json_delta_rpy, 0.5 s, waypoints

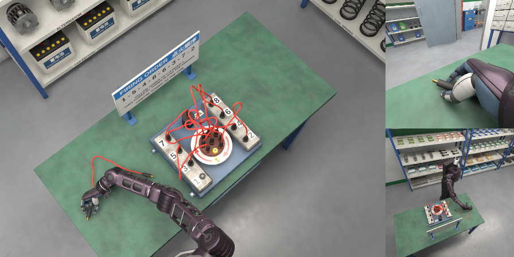R 585 -25 11, -34 64 -69, 88 47 0, 11, tips 13 23 104, 13 56 105, 6 36 62, -8 34 55, -18 33 50. Base. Camera 61 12 1744, 20 -32 -93, -83 -56 1

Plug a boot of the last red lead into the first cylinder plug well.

{"arm": {"position": {"x": 0.2, "y": 0.2, "z": -0.2}, "grip": 0.02, "thumb": {"thumb_x": -0.4, "thumb_y": 6.5, "thumb_z": 0.2}, "index": {"index_x": 0.4, "index_y": -8.1, "index_z": -0.7}, "middle": {"middle_x": 0.1, "middle_y": -0.1, "middle_z": -0.6}, "ring": {"ring_x": 0.0, "ring_y": 0.0, "ring_z": -0.5}, "little": {"little_x": 0.1, "little_y": 0.2, "little_z": -0.1}}, "base": {"forward": -0.2, "left": 0.1, "turn_left": 0.0}}
